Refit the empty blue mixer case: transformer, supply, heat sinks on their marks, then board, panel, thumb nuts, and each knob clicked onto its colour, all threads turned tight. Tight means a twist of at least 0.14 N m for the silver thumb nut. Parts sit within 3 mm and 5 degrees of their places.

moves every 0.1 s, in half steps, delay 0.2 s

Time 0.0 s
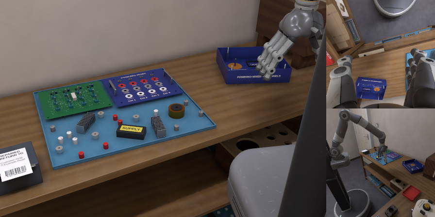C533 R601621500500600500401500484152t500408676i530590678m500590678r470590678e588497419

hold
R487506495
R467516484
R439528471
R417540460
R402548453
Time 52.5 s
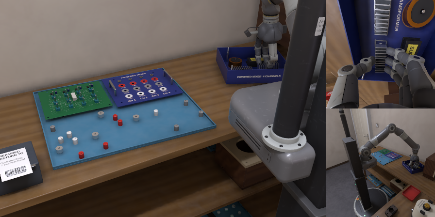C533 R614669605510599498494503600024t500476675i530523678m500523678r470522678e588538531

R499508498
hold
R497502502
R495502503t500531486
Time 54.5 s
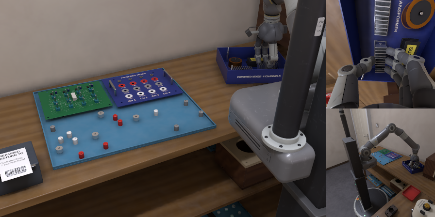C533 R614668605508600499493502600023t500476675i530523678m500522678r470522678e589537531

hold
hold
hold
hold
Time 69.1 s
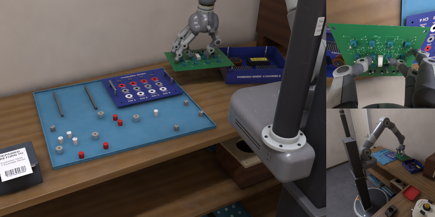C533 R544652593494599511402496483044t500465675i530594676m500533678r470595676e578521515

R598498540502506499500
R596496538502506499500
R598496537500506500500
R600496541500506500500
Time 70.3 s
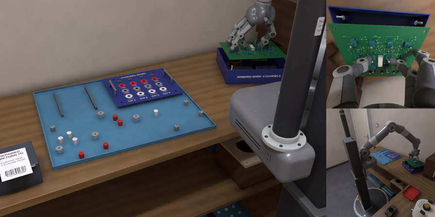C533 R600653615495599511400496493044t500465675i530594676m500533678r470595676e606530525

hold
R500498500
hold
hold
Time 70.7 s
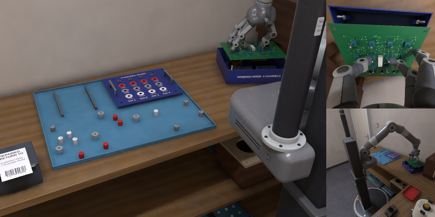C533 R601653616495599512400496494044t500465675i530594676m500533678r470595676e606530525

hold
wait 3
R499500498
hold
hold
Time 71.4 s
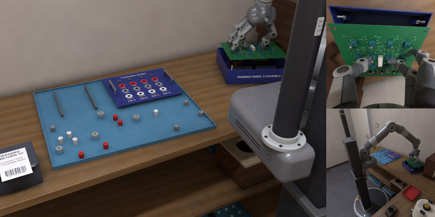C533 R601653616496599512400496494044t500465675i530594676m500533678r470595676e606530525

R500498500
hold
R499498498
R499502488503500501500
R500506476506502501500
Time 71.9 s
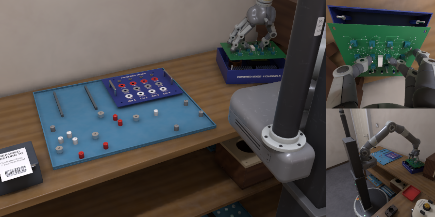C533 R601653616496599512400496494044t500465675i530594676m500533678r470595676e606530525

R500506471507502503500
R499504477
R501502487503500501500
hold
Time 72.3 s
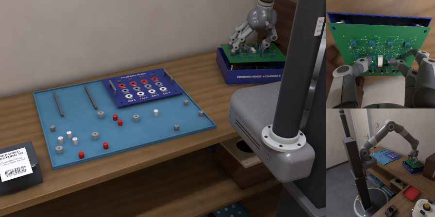C533 R600654611495599516400495495044t500465675i530594676m500533678r470595676e607527522

hold
R500498500
R500500500
R500504500
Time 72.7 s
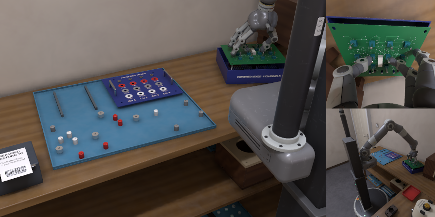C533 R600655610494598517400495495044t500465675i530594676m500533678r470595676e607525521

R500508500
R500510500
R500508500
R500508500
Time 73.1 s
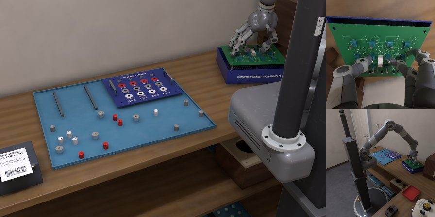C533 R600656610494598517400495494044t500465675i530594676m500533678r470595676e607526521

R499508498
R499510498
R500510500
R500510500
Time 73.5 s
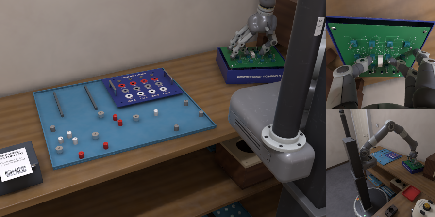C533 R600658610494598517400495495044t500465675i530594676m500533678r470595676e607527522

R500508500
R501508497
R500508500
R500510500
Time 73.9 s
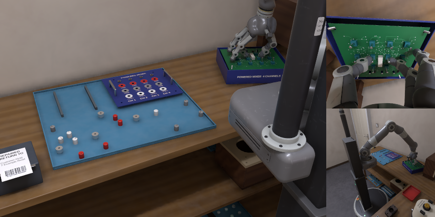C533 R600661610494598517400495495044t500465675i530594676m500533678r470595676e607529523

R500508500
hold
hold
R500504500t500518495m500472491
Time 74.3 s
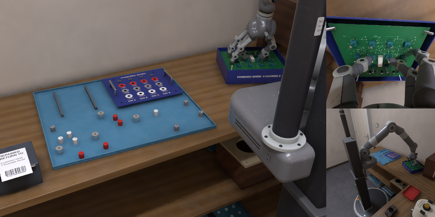C533 R600663610494598517400495495044t500465675i530594676m500533678r470595676e607530524

Rt500501500m500499500
Rt500498500m500501500
Rt500497500m500502500
R500502500t500497500m500502500
R499498498t500494500i500509496m500506500r500509496
R501492497t500494500i500519490r500519490
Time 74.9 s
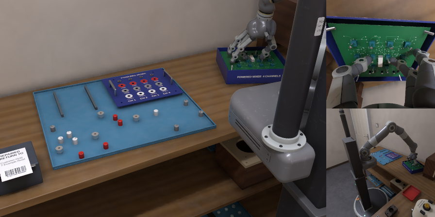C533 R600663610494598517400495495050t500463675i530594676m500536678r470595676e608530524

R501484497t500496500r500519489
R496470498i500518488m500501500r500514490
R488458496i500512491r500510492
R472454490499498498500i500510492r500510492
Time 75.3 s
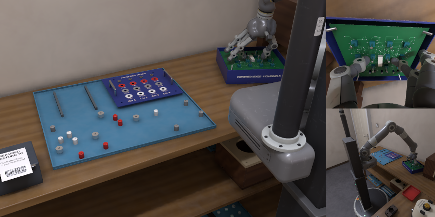C533 R600662610494598517400495494060t500457675i530609668m500541678r470611668e608529524

R458454485498498497500t500500501i500506495
R459466487498498497500
R473478492r500501499
R488490496
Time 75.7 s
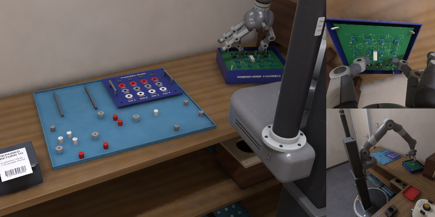C533 R595652608495599516400496494061t500457675i530623658m500541678r470623658e604523519

R496498498
Rr500502498
hold
hold
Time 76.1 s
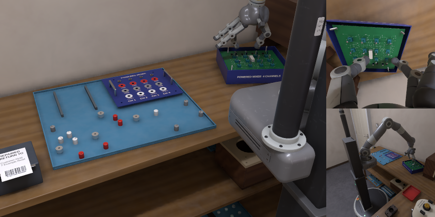C533 R591649606496599516400497493061t500457676i530624657m500541678r470623659e601521517

Rt500493502i500496504m500507502r500498502
Rt500476505i500485512m500519504r500488509
Rt500461502i500474517m500536502r500475515
Rt500459498i500472516m500536499r500477514
Rt500472496i500480510m500525497
Rt500485496m500516497r500490504
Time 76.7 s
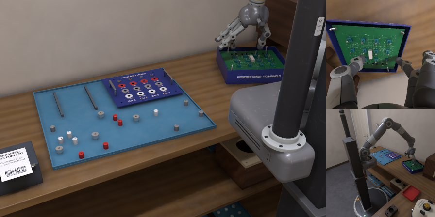C533 R591649606496599516400497493101t500437681i530610668m500561682r470610669e601521517

Rt500493498
Rt500497498
R497496499t500503499i500496500m500497499r500495500
R488480496499498498500t500512499i500488500m500488500r500488500
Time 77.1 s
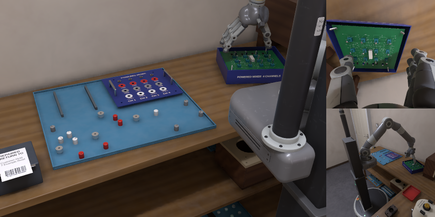C533 R591649606496599516400497493152t500409677i530591678m500589679r470592678e601521517

R472468490i500489500r500488500
R438478480498496497500t500510499i500490499m500489499r500489499
R405500468495494493500t500507500i500490500m500490500r500489500
R385512462497494492500t500507500i500489500m500489500r500488500e427496492
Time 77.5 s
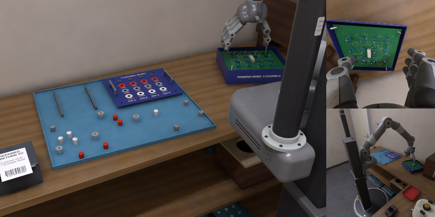C533 R588645605496599515400498492139t500418676i530580679m500580679r470580678e600519515

R381514460497494492500t500506500i500488500m500488500r500488500
R381512457497492492500t500507500i500489500m500489500r500488500
R381514460497492492500t500508500i500489500m500489500r500488500
R378514460497492492500t500508500i500488500m500489500r500488500
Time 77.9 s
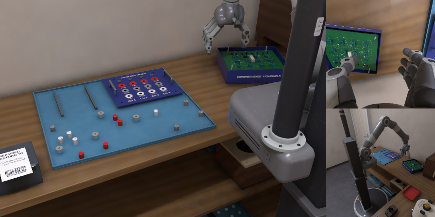C533 R564647597501599513401503487117t500426676i530567678m500566678r470565678e585518513

R378514460497492492500t500509500i500488500m500489500r500488500
R380514459497492492500t500510500i500488500m500488500r500488500
R378514460497492492500t500511500i500488500m500488500r500488500
R378514460497492492500t500511500i500488500m500488500r500488500
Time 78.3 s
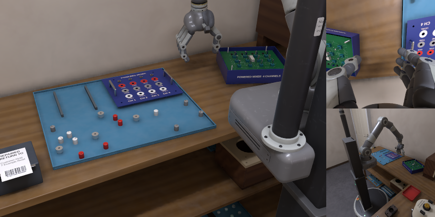C533 R537650588506599511402508481095t500434676i530552678m500553678r470551678e570521512

R381514460497492492500t500511500i500488500m500488500r500488500
R381514460499492491500t500510500i500488500m500488500r500488500
R381514460500492493500t500511500i500487500m500487500r500488500
R377514458498492494500t500512500i500487500m500487500r500489500
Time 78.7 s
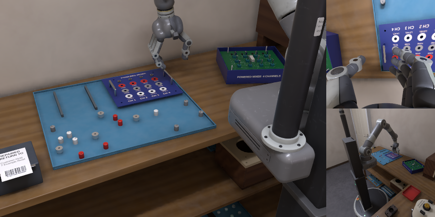C533 R510653579512599509404514475069t500446676i530538678m500538678r470536678e553528511

R380514459498492494500t500512500i500494500m500494500r500495500
R381516460499492491500t500513500i500495500m500495500r500496500
R381514460499492491500t500513500
R390514463500492493500t500514499
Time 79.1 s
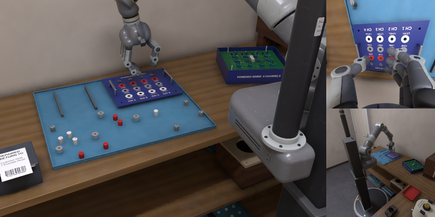C533 R483656570518598509407520469042t500459677i530524678m500524678r470524678e537540508

R408514468499492496500t500508497i500495498m500495498r500495498
R438520480t500504500i500500499m500499500r500499500
R467524491500498500500t500506498i500498499m500497499r500498499
R489514498t500514496i500494498m500494498r500494498
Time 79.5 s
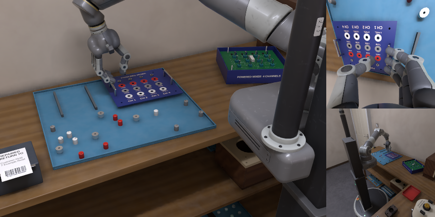C533 R460659562524597509410525464024t500474676i530521678m500521678r470521678e521559504

Rt500501500i500500501m500500499r500500501
Rt500497502i500503501m500503501r500503501
R501500502
hold
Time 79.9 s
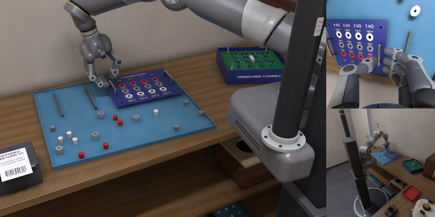C533 R455662560524597509411526463012t500482673i530517677m500517676r470517677e518566503

hold
Rm500501500
hold
R503502501
R506514501502500499500
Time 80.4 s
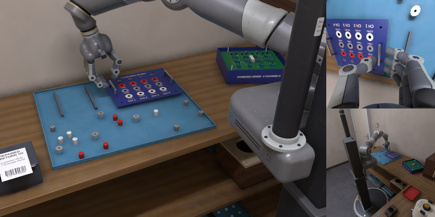C533 R455663561524597509411525463021t500477676i530521678m500521678r470521678e518565503

R509528503502498499500
R509534503
R508532504
R508526504
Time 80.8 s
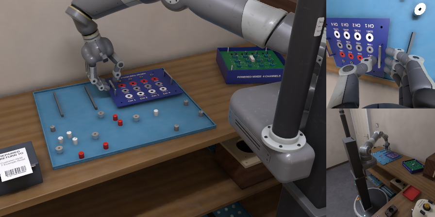C533 R456667561524596510411526462022t500477676i530521678m500522678r470521678e518566504

R507522503
hold
hold
hold
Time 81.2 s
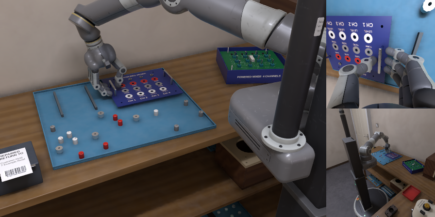C533 R458672562524597510411526462022t500477676i530521678m500522678r470521678e518568505

Rt500504500i500497500m500496500r500497500
R500502500t500505500i500496500m500495500r500496500
Rt500505500m500501500
Rt500505500i500496501m500501500r500496501
R503500501t500505500i500496501r500496501
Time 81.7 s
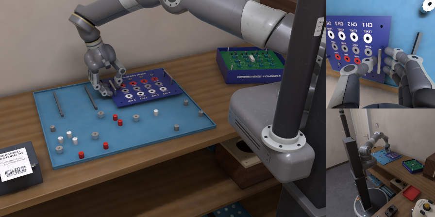C533 R458672562524597510411526462017t500480676i530518678m500520679r470518678e518568505

Rt500505500i500496500r500496500
Rt500500499i500494500r500494500
Rt500499500i500494500r500494500
Rt500501500i500499500m500499500r500499500
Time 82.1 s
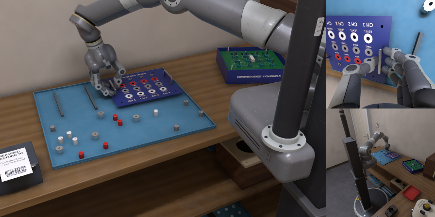C533 R458672562524597510411526462015t500484676i530514678m500522679r470514678e518568505

Rt500514495i500495497m500492498r500495497
Rt500526487i500489494m500486495r500489494
Rt500533481i500483492m500481493r500484492
Rm500481492
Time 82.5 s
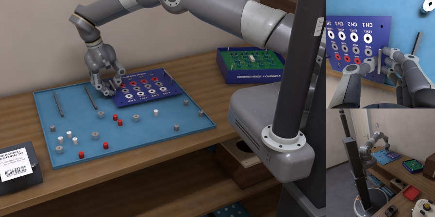C533 R458672562524597510411526462013t500485676i530512678m500521678r470511678e518568505

Rm500480492
hold
hold
hold
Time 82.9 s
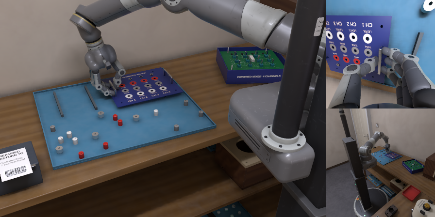C533 R458673562523597510411525462012t500486675i530511677m500521678r470510677e518568505

hold
R500494500
hold
hold
R503496501
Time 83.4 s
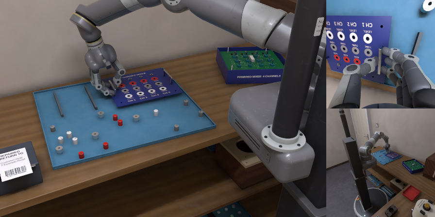C533 R458673562523597510411525462012t500486675i530511677m500521678r470510677e518568505

hold
R502496499502500496500
R501494497505500489500
R499494498509500484500
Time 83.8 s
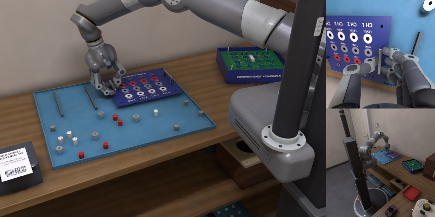C533 R458672562523597510411525462012t500486675i530511677m500521678r470510677e519568505

R499494498508500483500
R499490498506500484500
R503472498507500488500
R507450500
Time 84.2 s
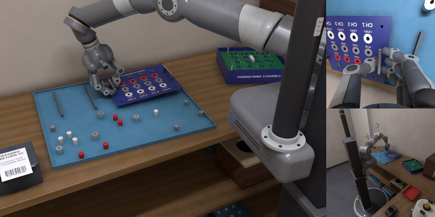C533 R458672562531594513413533463012t500486675i530511678m500522678r470510677e515573503

R520426508502502496500
R533414516
R550424524499504496500
R567442531501506494500
